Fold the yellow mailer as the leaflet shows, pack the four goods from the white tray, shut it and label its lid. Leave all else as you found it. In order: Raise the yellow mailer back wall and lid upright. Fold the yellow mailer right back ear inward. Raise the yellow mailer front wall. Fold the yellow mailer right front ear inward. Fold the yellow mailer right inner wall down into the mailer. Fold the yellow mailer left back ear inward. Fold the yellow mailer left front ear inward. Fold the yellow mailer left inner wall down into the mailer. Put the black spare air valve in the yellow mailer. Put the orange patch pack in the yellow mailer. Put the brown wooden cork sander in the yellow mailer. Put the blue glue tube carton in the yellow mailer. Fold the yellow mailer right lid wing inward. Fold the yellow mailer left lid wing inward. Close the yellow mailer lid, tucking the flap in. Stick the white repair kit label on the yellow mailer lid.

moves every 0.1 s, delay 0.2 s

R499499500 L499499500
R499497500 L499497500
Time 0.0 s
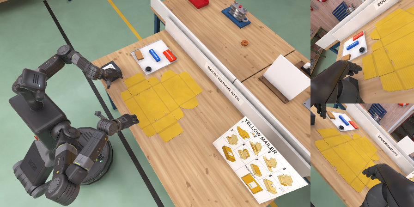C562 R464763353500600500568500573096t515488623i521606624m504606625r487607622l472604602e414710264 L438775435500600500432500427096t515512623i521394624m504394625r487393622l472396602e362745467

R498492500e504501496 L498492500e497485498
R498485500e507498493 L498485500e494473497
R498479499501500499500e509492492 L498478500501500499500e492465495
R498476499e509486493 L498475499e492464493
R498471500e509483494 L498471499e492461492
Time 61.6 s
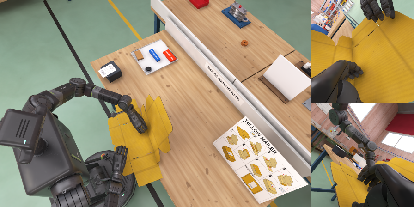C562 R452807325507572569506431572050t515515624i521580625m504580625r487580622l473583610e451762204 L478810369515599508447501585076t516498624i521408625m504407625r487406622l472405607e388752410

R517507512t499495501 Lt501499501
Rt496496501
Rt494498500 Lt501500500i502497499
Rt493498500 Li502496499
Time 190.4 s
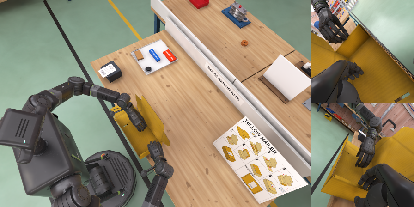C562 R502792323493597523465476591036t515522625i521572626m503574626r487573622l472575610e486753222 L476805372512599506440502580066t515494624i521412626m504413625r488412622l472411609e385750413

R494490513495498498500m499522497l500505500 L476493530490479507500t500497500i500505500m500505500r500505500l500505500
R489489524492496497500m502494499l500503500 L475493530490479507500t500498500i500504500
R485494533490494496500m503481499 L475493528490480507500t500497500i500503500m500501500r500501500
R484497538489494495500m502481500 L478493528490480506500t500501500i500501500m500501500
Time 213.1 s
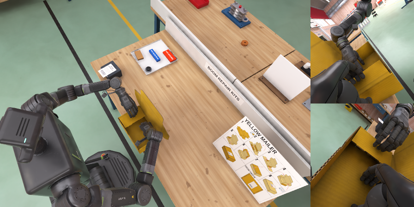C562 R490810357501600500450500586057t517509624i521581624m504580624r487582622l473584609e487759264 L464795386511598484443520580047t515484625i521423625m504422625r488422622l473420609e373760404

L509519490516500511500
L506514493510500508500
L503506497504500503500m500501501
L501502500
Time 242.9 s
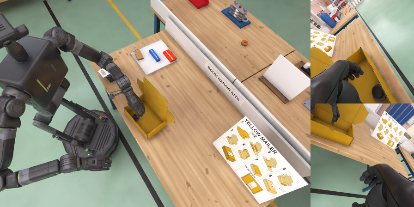C562 R431779303501600503598498520054t515513624i521581625m504582626r487582622l473584609e333732274 L472783390501600500436501577075t515498624i521409625m504408625r487409621l472407608e419760474

L481456554
L480457554
L483459554501499501500
L488462553501497501500
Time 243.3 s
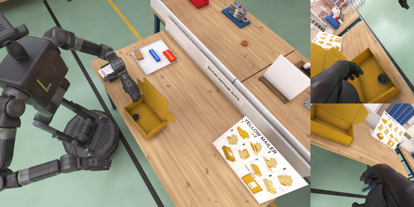C562 R431779304501600503598498520054t515513624i521581625m504582626r487582622l473584609e333732274 L465764410501600500436501577075t515498624i521409625m504408625r487409621l472407608e418755491

L496467553500494501500
L504472554500491501500
L513479554500488501500e487483530
L521485553500485501500e487486525
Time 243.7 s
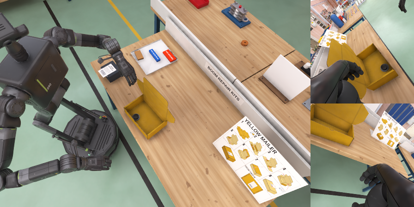C562 R431779303501600503598498520054t515513624i521581625m504582626r487582622l473584609e333731274 L461750430501600500432501573075t515498624i521409625m504408625r487409621l472407608e414746506

L529491552500482501500e488488520
L538495551500479500500e492489515
L544500551501476500500e496491510
L547503551501475500500e500493505
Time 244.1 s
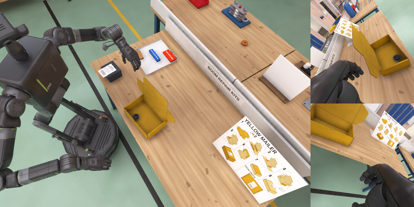C562 R431779304501600503598498520054t515513624i521581625m504582626r487582622l473584609e333731274 L469744451500600500417500556075t515498624i521409625m504408625r487409621l472407608e409741514

L549503552501475499500
L550504551500474499500
L549504551500474499500
L550504551500474499500
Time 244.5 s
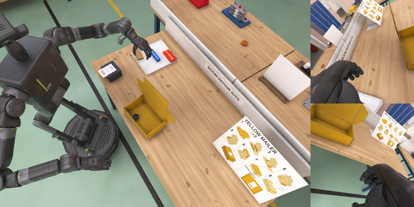C562 R431779304501600503598498520054t515513624i521581625m504582626r487582622l473584609e333731274 L487745472500600500403500526075t515498624i521409625m504408625r487409621l472407608e410738515

L550504551501474500500
L550504551501474500500
L549504550501475499500
L550504551501474499500
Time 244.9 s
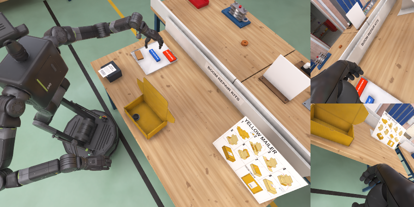C562 R431779304501600503598498520054t515513624i521581625m504582626r487582622l473584609e333731274 L507747493499600499401499490075t515498624i521409625m504408625r487409621l472407608e418735511

L546503546501476499500
L538502538501480499500
L533501533502483499500
L526500527502486499500
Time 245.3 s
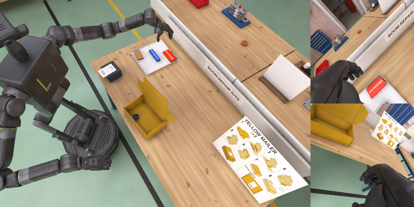C562 R432779304501600503598498520054t515513624i521581625m504582626r487582622l473584609e333731274 L525749513499600499409498458075t515498624i521409625m504408625r487409621l472407608e431726502

L516499515
L505498504501497499500
hold
hold
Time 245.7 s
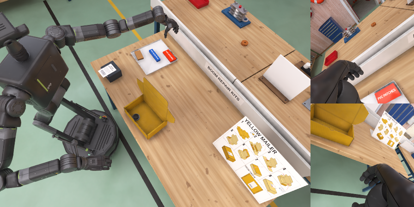C562 R432779304501600503598499520054t515513624i521581625m504582626r487582622l473584609e333731274 L533750522499600499417499444075t515498624i521409625m504408625r487409621l472407608e437717495

L500499500
hold
R499500500
R499503500e500504500 L499503499e500507500
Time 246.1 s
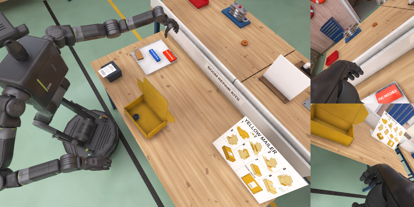C562 R432779304501600503598498520054t515513624i521581625m504582626r487582622l473584609e333731274 L533750522500600500417500444075t515498624i521409625m504408625r487409621l472407608e437717495

R499510500e500510499 L499509499e500514499
R499517500e501516499 L499517500e501522498
R499522500e501520499 L499521500e501527498
R499527500e500524500 L499528500e501531499
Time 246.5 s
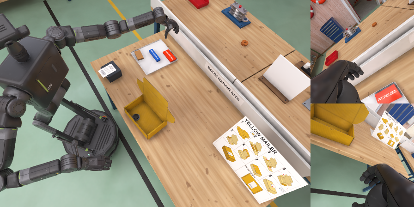C562 R432782304501600503598498520054t515513624i521581625m504582626r487582622l473584609e333735274 L534753522500600500417500444075t515498624i521409625m504408625r487409621l472407608e438721495

R499529500e500524500 L499529500e501531499
R499526500e501522499 L499526500e501529500
R499523500500500500500e501520498 L500522500e501528500
R499521500e501520498 L499521500e502528501
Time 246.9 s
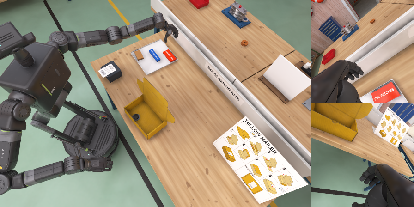C562 R432794304501600503598499520054t515513624i521581625m504582626r487582622l473584609e333744274 L534764522500600500417499444075t515498624i521409625m504408625r487409621l472407608e438734494

R499521500e501519498 L499521500e502528501
R499521500e501519497 L499521500e502528501
R500521500e502518497 L499521501e502528501
R500521500e502518497 L499521500e502528501
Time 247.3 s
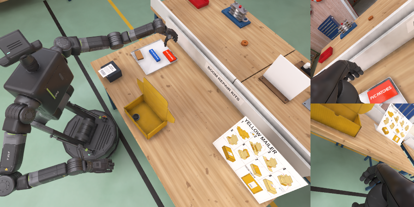C562 R431803304501600503598499520054t515513624i521581625m504582626r487582622l473584609e333752273 L534773522500600500417500444075t515498624i521409625m504408625r487409621l472407608e438745495

R500519499500500500500e502517497 L499519500e502527501
R499519500e501516497 L499518500e503527501
R499520500e501515496 L499519500e503528501
R499520500e501515496 L499519500e503529501
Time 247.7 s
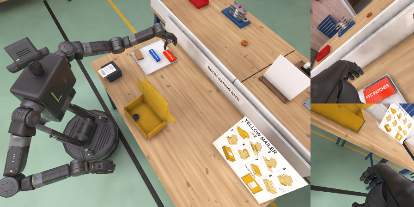C562 R432811304501600503598499520054t515513624i521581625m504582626r487582622l473584609e334759272 L534782522500600500417500444075t515498624i521409625m504408625r487409621l472407608e439756495

R499517500e501513495 L499517500e503528501
R499513500e502509494 L499512500e504527502
Le503517501
hold
